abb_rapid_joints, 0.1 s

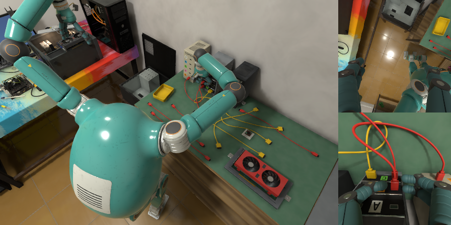R joints 114 60 -76 88 85 -88 -20, 617 -190 869, 18 -8 -98, 28 96 -3, 27, tips 0 -23 129, 12 21 130, -12 22 131. L joints 47 146 5 83 -35 115 -77, 329 389 1221, 0 0 -100, 0 -100 0, 126, tips 0 75 145, 12 -74 147, -12 -74 147. Torso joints 360. Base. Camera -271 -395 1722, 55 28 -79, 41 -91 -4
T_ROB_R: MoveAbsJ [114.4,60.2,-75.6,87.7,85.4,-87.7,-20.2], vmax, fine, tool0;
T_ROB_R: g_MoveTo 26.8;
T_ROB_R: Set_thumb [0.0,-22.5,128.9];
T_ROB_R: Set_index [11.5,20.7,130.3];
T_ROB_R: Set_middle [-11.5,22.1,130.5];
T_ROB_L: MoveAbsJ [47.3,146.4,4.7,83.0,-35.4,115.4,-77.1], vmax, fine, tool0;
T_ROB_L: g_MoveTo 126.1;
T_ROB_L: Set_thumb [0.0,75.1,145.4];
T_ROB_L: Set_index [11.5,-74.1,146.5];
T_ROB_L: Set_middle [-11.5,-74.1,146.5];
Set_torso [360.0];
Set_base [0.0,0.0,0.0];

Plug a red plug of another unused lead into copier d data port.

T_ROB_R: MoveAbsJ [116.0,61.4,-74.4,92.0,86.8,-90.0,-18.4], vmax, fine, tool0;
T_ROB_R: g_MoveTo 30.3;
T_ROB_R: Set_thumb [0.0,-24.2,128.9];
T_ROB_R: Set_index [11.5,23.0,130.2];
T_ROB_R: Set_middle [-11.5,23.7,130.6];
Set_base [0.2,0.0,0.0];
